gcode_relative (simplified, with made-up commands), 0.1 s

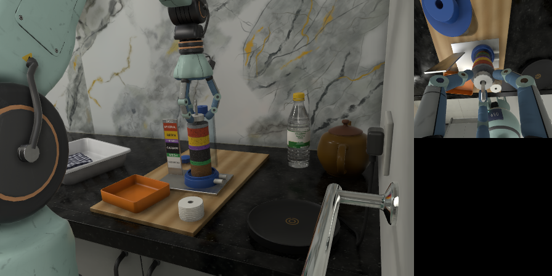R 524 -100 200, -1 0 -100, -78 -62 1, 42, tips 0 -29 147, 25 15 147, -25 15 147. Base. Camera -265 -252 369, 95 16 -28, 14 -99 -7

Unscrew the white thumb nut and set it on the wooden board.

G91 G1 X0.0 Y0.0 Z0.0 A0.0 B0.0 C-11.7 S41.6
